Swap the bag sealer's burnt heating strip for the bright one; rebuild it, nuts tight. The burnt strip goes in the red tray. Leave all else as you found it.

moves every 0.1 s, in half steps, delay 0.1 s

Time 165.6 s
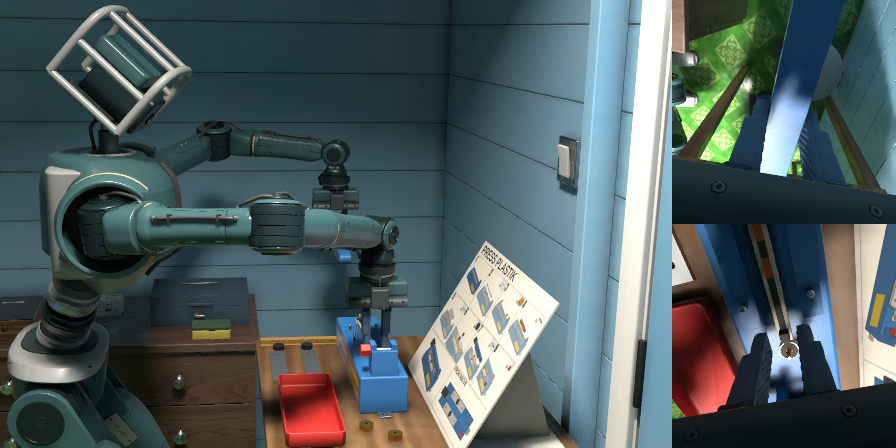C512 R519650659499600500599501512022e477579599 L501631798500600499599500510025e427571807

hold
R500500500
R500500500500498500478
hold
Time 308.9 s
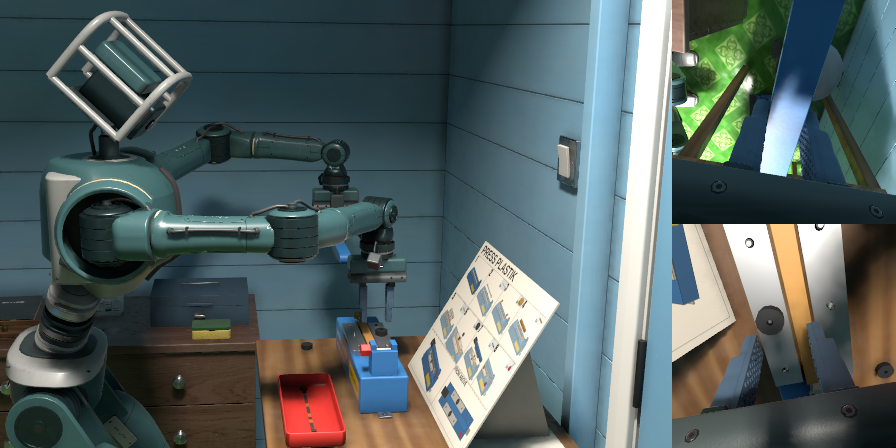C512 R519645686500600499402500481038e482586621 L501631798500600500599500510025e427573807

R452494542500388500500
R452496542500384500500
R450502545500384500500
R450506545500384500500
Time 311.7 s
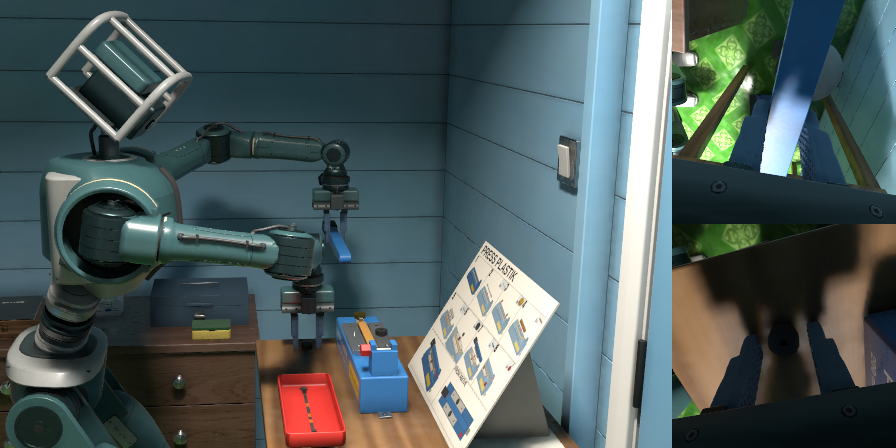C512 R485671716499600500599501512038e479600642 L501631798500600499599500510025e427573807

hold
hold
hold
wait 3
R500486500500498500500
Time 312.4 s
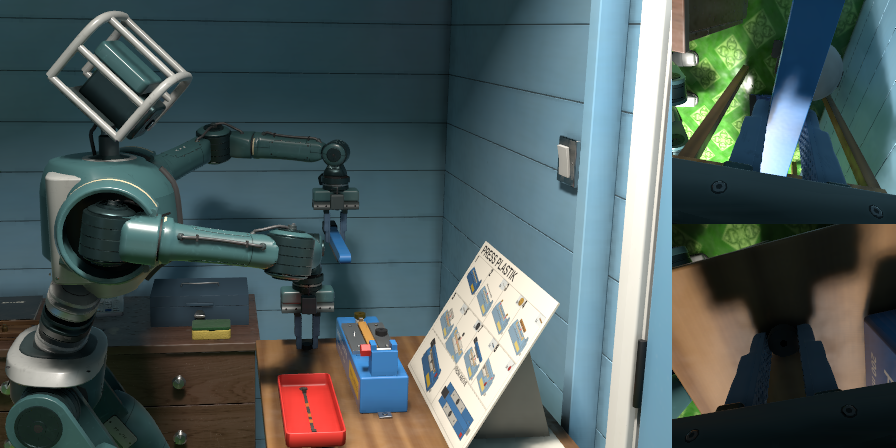C512 R485671716499600500599501512024e479600642 L501631798500600499599500510025e427573807

R502472498500492500500
R507454489500466500500
R512442479500436500500
R523438466500416500500
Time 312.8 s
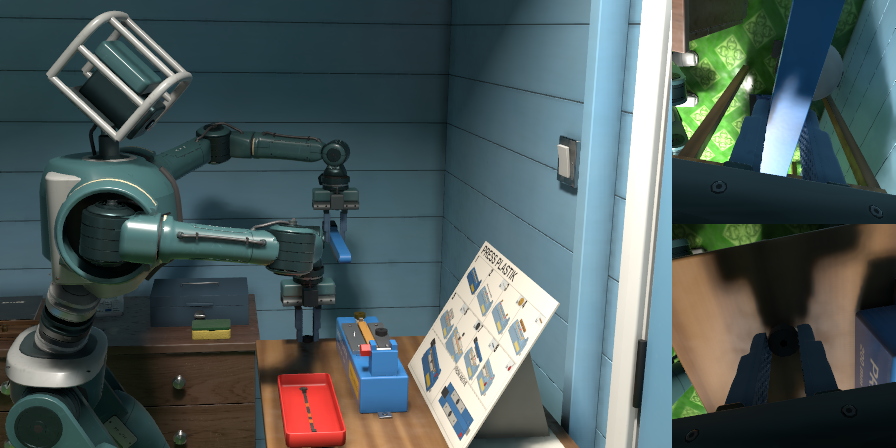C512 R486665715499600500597501523024e480597641 L501631798500600499599500510025e427573807

R528442457498404500500
R534448451498400500500
R535454447500400502500
R539460442500398502500
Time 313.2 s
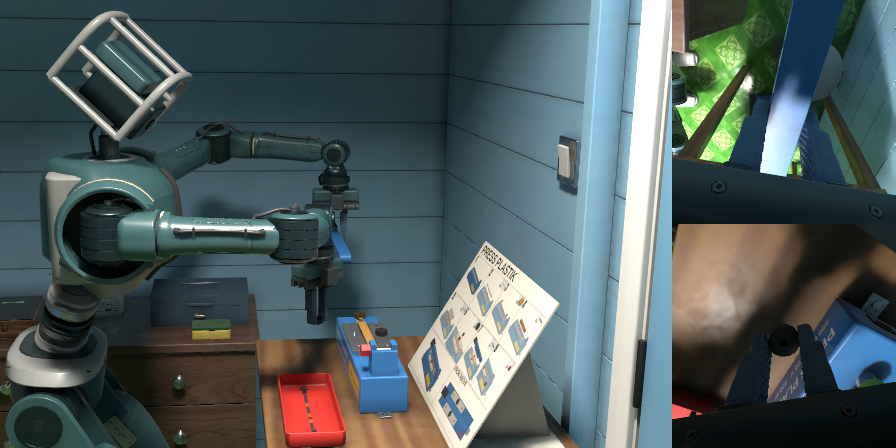C512 R492653707500600500561500579024e482590632 L501631798500600499599500510025e427573807

R541464440500396500500
R543470438498396500500
R541476440498400500500
R541486442500406500500
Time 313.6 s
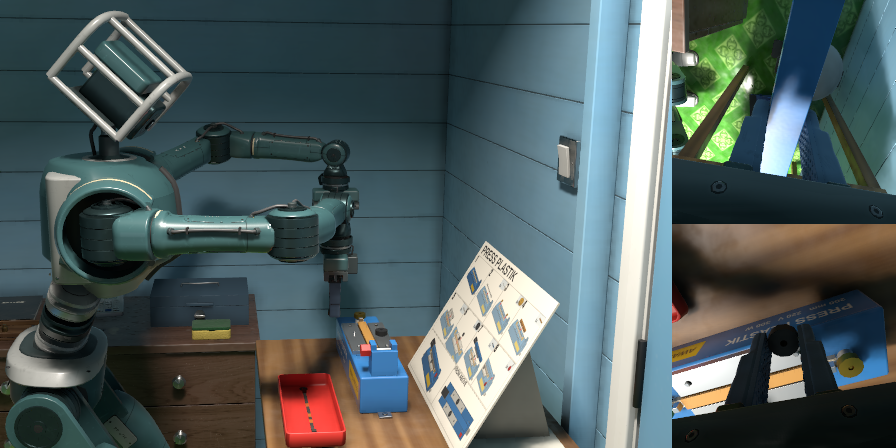C512 R501645693499600500488500599024e482586620 L501631798500600499599500510025e427573807

R537498446500416500500
R526512459498444500500
R516522476498476500500
R509524489500492500500
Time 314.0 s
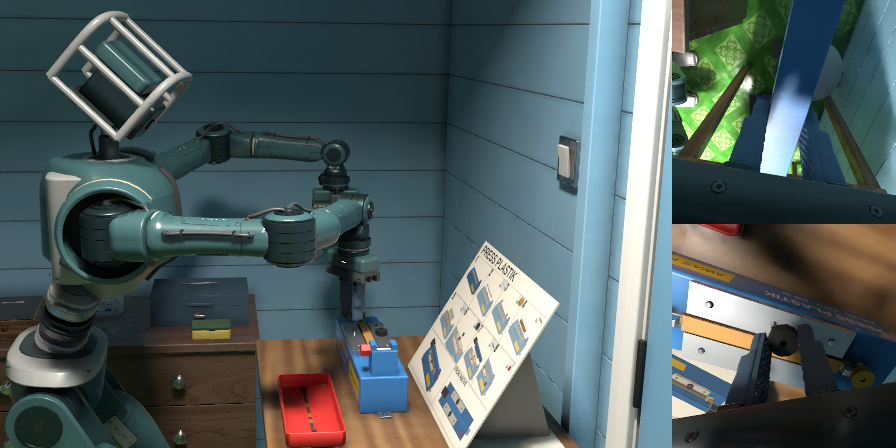C512 R509644682499600500435499576024e481586612 L501631798500600500599500510025e427573807

R504518496
R500508500500500498500
hold
hold
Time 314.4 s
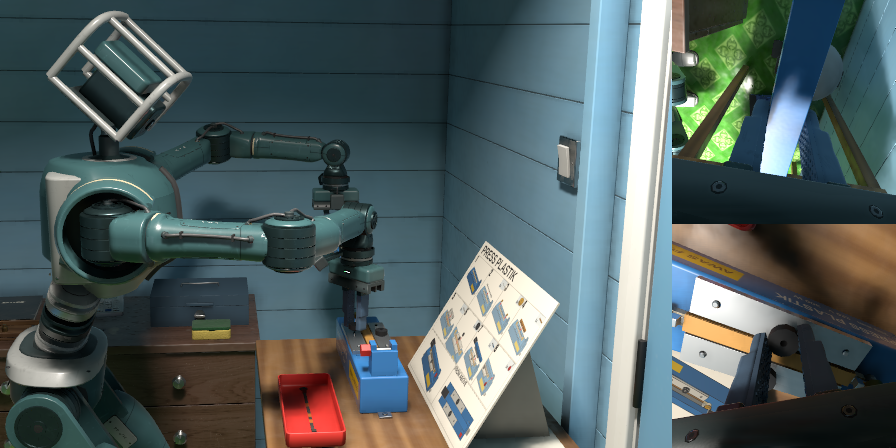C512 R510648681499600500432499574024e481588612 L501631798500600500599500510025e427573807

hold
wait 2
R500504500
R500508500
R500510500
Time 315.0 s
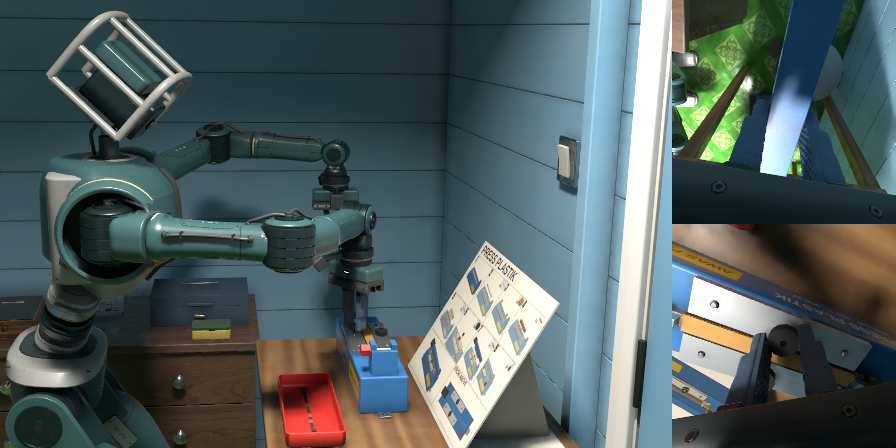C512 R510648681499600500432500574024e481588612 L501631798500600499599500510025e427573807

R500508500
R498508500
R498508500
R500506500
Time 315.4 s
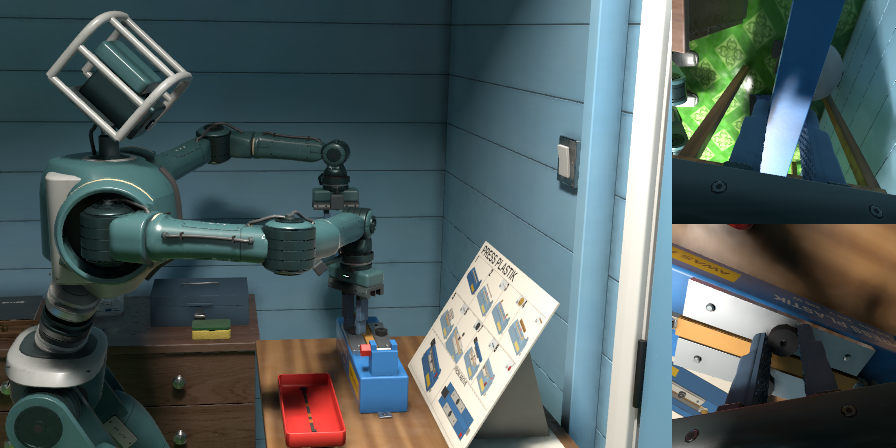C512 R510650681499600500432500574024e481589612 L501631798500600500599500510025e427573807

R498504500
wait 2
R498504500500550502500
R498506500500600502500
R498506500500618500500e500498500
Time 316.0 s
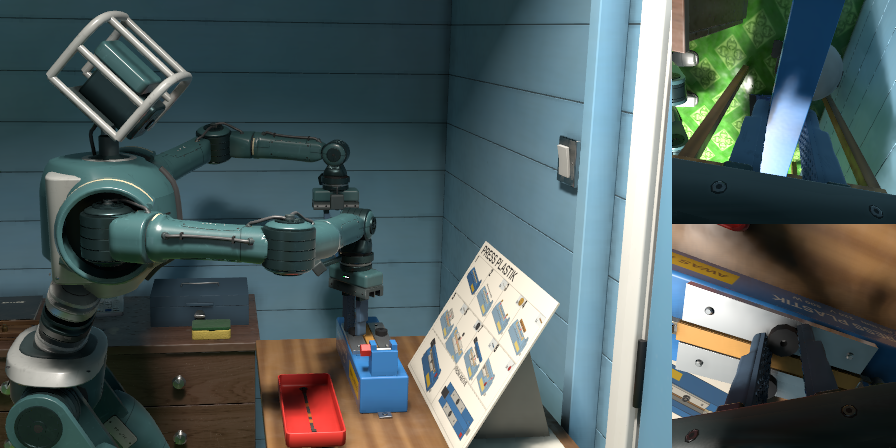C512 R510651681499600500444500583024e481590612 L501631798500600500599500510025e427573807

R498506500500618500500
R498506500500620500500
R498506500500622500500
R498506502500620500500
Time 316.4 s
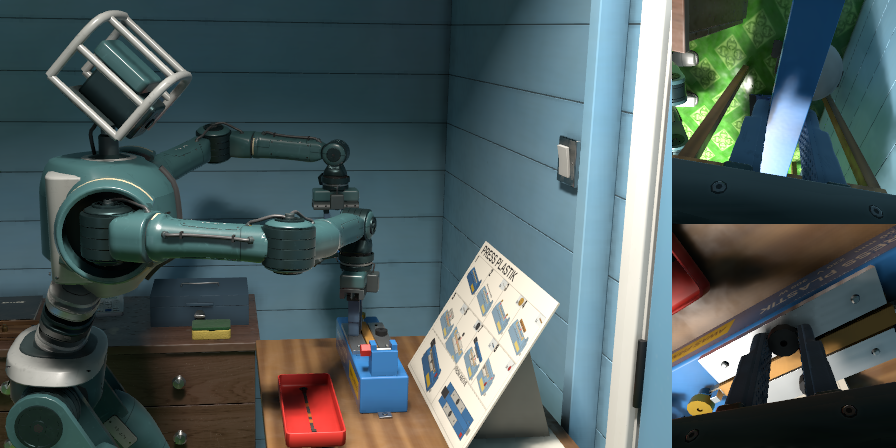C512 R510651681499600500517500599024e481589612 L501631798500600500599500510025e427573807

R498506502500620500500
R498506502502620500500
R500506502502622500500e500498498
R500506502500620500500
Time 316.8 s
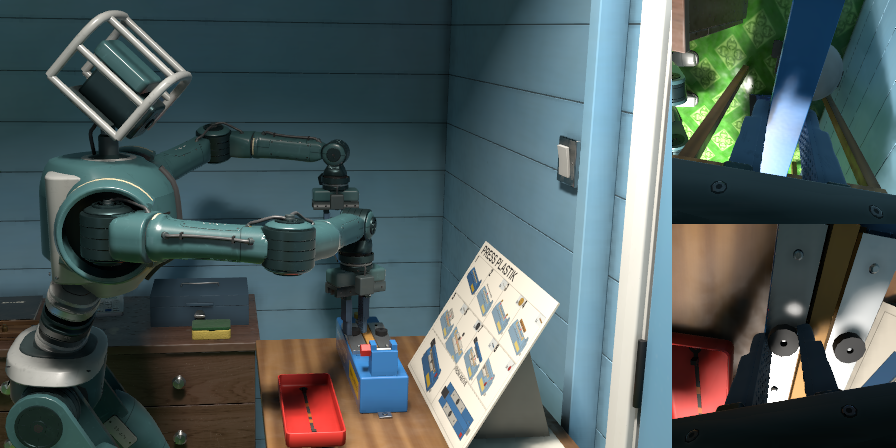C512 R510651681499600500592501538024e481590612 L501631798500600500599500510025e427573807

R500506502500620500500
R500506502502620500500
R500506502502620500500
R500506502500620500500
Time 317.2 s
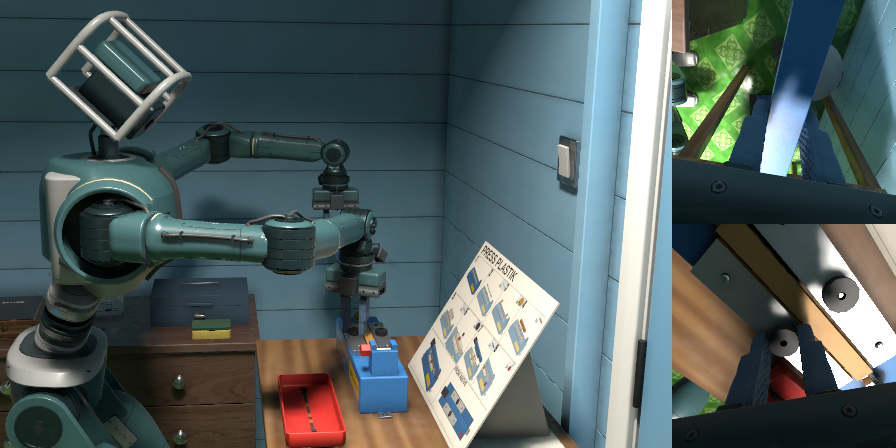C512 R510651681499600500593501462024e481589612 L501631798500600500599500510025e427573807

R502506502500620500500
R502506502500622498500
R502506502500620498500e502494502
R502506500500620500500
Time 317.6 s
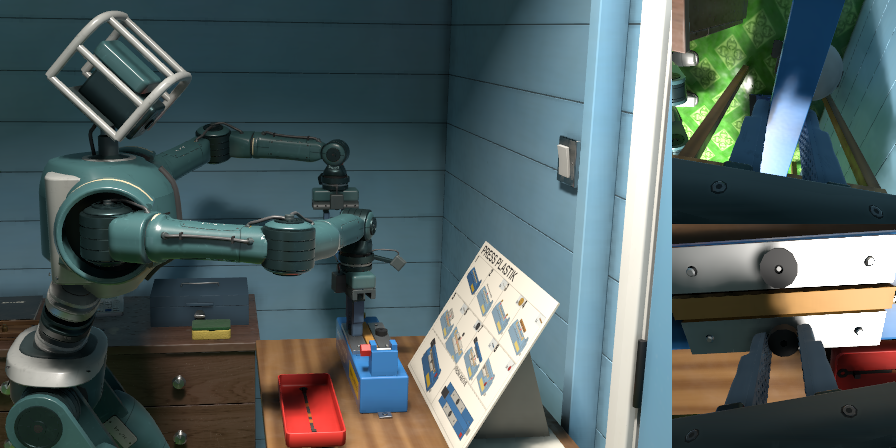C512 R510651681499600500529501404024e481590612 L501631798500600500599500510025e427573807

R502506500500620500500
R502506500500622500500
R502506500500622500500
R500506500500620500500
